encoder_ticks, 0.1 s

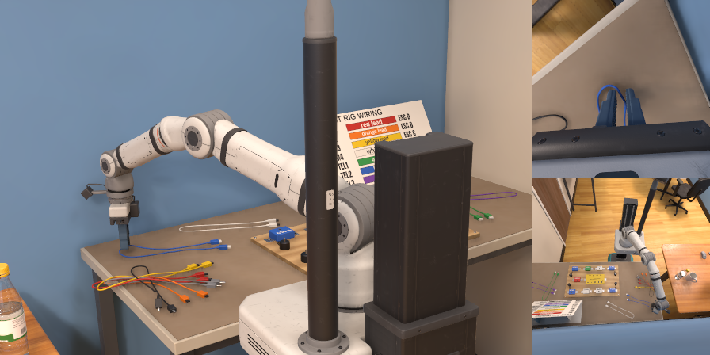R joints -21 68 47 0 65 136, 750 261 848, 0 0 -100, 91 -42 1, 13. Torso joints 514. Base. Camera -1044 737 1576, 85 -43 -29, -46 -89 -3
1812,2827,2580,2045,2783,3595,13,514,0,0,2048

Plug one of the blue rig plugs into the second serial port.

1812,2827,2580,2045,2782,3595,13,514,0,0,2048
